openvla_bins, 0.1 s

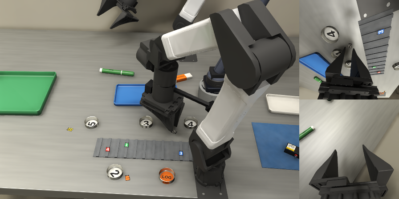R -162 -297 1107, -60 71 35, -66 -70 29, 75. L 65 73 828, -6 71 70, -57 55 -61, 21. Camera 617, 0 -76 -65

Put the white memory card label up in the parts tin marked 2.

128 128 128 128 128 128 255 128 128 128 128 128 128 71
